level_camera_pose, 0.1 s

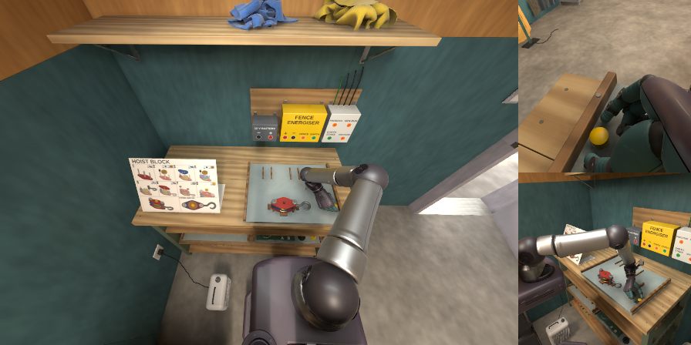R 407 834 448, 68 73 6, 9 0 -100, 25, tips 15 19 124, 15 74 125, 7 44 74, -10 40 66, -22 39 60. Base. Camera 866, 0 78 63, 100 0 0
R602709362568573506509500400025t500500500i500500500m500500500r500500500l500500500 B500500500

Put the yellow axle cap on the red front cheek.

R602709362568574506509500400014t500511500i500488500
